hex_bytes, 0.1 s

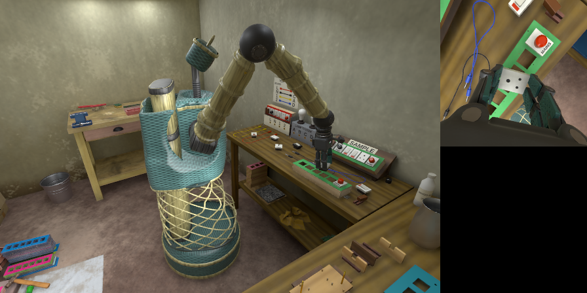R 480 593 980, 16 99 -1, -66 10 -75, 52. Base. Camera 1444, -2 44 90, 100 4 0

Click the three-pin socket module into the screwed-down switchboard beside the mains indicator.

8A381581179C79791FAB1800800800
